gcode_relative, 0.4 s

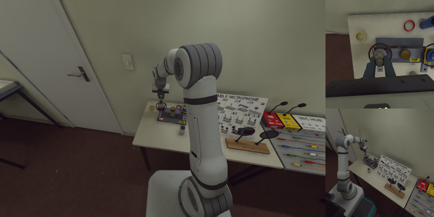R 628 165 208, 20 -2 -98, -10 -100 0, 19. Base. Camera 5 151 738, 69 0 -72, 1 -100 0

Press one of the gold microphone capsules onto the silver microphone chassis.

G91 G1 X-0.3 Y-0.1 Z0.1 A0.0 B0.0 C0.0 S28.9
